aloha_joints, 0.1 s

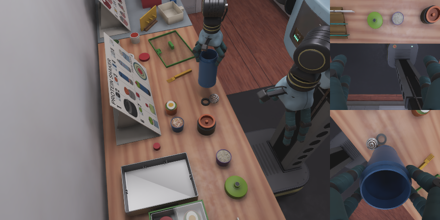R joints 95 47 -87 117 -84 95 -76, 406 -142 218, 0 0 -100, 83 -56 0, 59, tips 20 -37 130, 19 38 131, -19 39 131, -19 -37 131. L joints 155 66 -127 123 -57 98 -39, 351 260 342, 0 0 -100, 0 -100 0, 112, tips 19 66 131, 19 -66 131, -19 -66 131, -19 66 131. Torso joints 757. Base. Camera 679 557 877, -6 -60 -80, -98 20 -8
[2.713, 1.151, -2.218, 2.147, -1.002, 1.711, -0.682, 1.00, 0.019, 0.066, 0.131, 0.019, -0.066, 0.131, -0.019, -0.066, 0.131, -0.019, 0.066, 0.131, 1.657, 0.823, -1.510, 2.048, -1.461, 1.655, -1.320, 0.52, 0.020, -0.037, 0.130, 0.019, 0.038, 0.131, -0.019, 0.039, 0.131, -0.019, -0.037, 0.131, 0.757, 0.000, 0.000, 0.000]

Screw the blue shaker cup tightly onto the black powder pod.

[2.714, 1.153, -2.218, 2.149, -1.003, 1.710, -0.682, 1.00, 0.019, 0.066, 0.131, 0.019, -0.066, 0.131, -0.019, -0.066, 0.131, -0.019, 0.066, 0.131, 1.682, 0.677, -1.510, 1.944, -1.441, 1.663, -1.494, 0.39, 0.019, -0.005, 0.121, 0.019, -0.008, 0.113, -0.019, -0.009, 0.113, -0.019, 0.009, 0.113, 0.758, 0.000, 0.000, 0.000]
